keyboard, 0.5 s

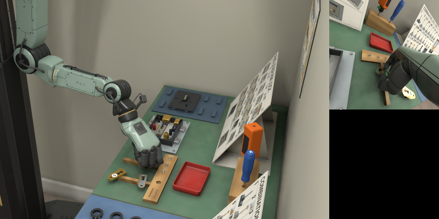R -23 887 1114, 2 100 -1, 67 -2 -74, 8, tips 22 36 129, 24 74 131, 8 52 89, -13 49 80. Base. Camera 899, 2 52 86, 100 -4 0

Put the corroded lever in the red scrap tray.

> x8 thumb 0 4 -2 index 0 -3 -1 middle 0 0 -7 ring 0 0 -6
